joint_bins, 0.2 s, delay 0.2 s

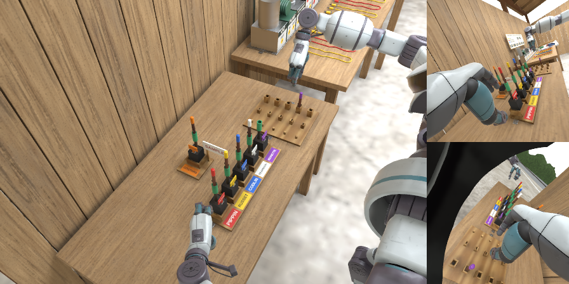R joints 58 65 -34 87 107 -92 -78, 618 -469 245, 0 0 -100, -6 100 0, 23, tips 21 28 153, 22 88 155, 8 54 93. L joints 6 84 -15 116 160 -25 -86, 540 319 215, 22 -52 -83, -59 60 -54, 68, tips 21 -14 153, 30 -102 155, 6 -102 155. Torso joints 521. Base. Camera 150 735 1242, 42 -52 -74, -82 -57 -7

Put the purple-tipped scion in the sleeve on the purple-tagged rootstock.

123 126 128 118 126 130 117 49 128 128 128 128 128 128 128 128 128 127 128 129 128 129 128 127 147 128 128 128 128 128 128 128 128 128 128 128 128 128
